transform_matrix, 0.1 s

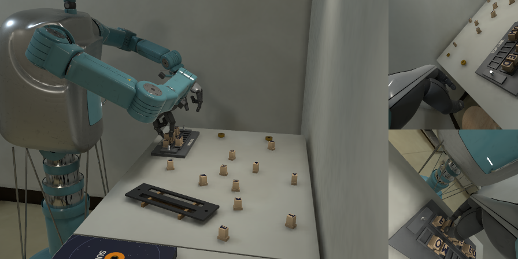R 379 36 60, 18 14 -97, -96 26 -14, 6, tips 15 31 124, 16 59 125, 7 45 63. L 477 297 82, 0 0 -100, -91 42 0, 19, tips 15 -23 124, 15 -71 126, 6 -43 74. Base. Camera 460 -1396 564, 1 95 -32, 100 -2 0
right matrix: -0.232 -0.956 0.178 0.379 -0.957 0.257 0.136 0.036 -0.176 -0.139 -0.975 0.060; gripper: 0.006; thumb: 0.015 0.031 0.124; index: 0.016 0.059 0.125; middle: 0.007 0.045 0.063
left matrix: -0.421 -0.907 0.000 0.477 -0.907 0.421 -0.002 0.297 0.002 -0.001 -1.000 0.082; gripper: 0.019; thumb: 0.015 -0.023 0.124; index: 0.015 -0.071 0.126; middle: 0.006 -0.043 0.074
base: 0.000 0.000 0.000

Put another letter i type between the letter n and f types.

right matrix: -0.234 -0.956 0.179 0.379 -0.956 0.260 0.136 0.036 -0.177 -0.139 -0.974 0.051; gripper: 0.000; thumb: 0.017 0.044 0.121; index: 0.018 0.047 0.121; middle: 0.006 0.045 0.062
left thumb: 0.015 -0.022 0.124; index: 0.015 -0.070 0.126
